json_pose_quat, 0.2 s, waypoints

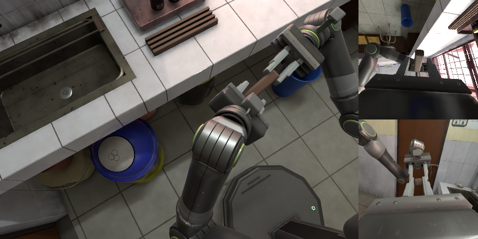R 465 67 1134, -25 96 12, 95 22 22, 21. L 452 132 1121, 31 -74 -59, 95 22 22, 45. Camera 359 373 1623, 24 -14 -96, -51 -86 0
{"right": {"position": [0.465, 0.067, 1.134], "rotation": [0.539, -0.342, -0.567, -0.521], "gripper": 0.021}, "left": {"position": [0.452, 0.132, 1.121], "rotation": [0.407, 0.592, 0.667, -0.197], "gripper": 0.045}}

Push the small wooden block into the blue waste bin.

{"right": {"position": [0.465, 0.066, 1.133], "rotation": [0.541, -0.342, -0.565, -0.521], "gripper": 0.016}, "left": {"position": [0.447, 0.152, 1.131], "rotation": [0.408, 0.592, 0.667, -0.197]}}
